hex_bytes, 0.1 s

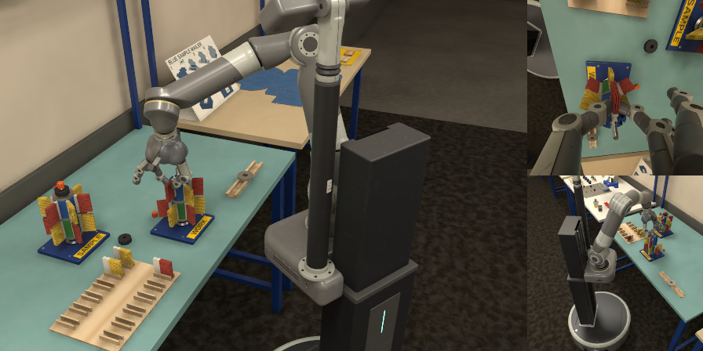R -275 792 1296, -6 97 25, -93 -14 33, 3, tips 0 -14 175, 30 95 176, 0 13 177, -30 95 176. Base. Camera 986, 0 51 86, 100 1 0

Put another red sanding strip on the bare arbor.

8057F781C800800800FFF800800800800800800800800800800800800800800800
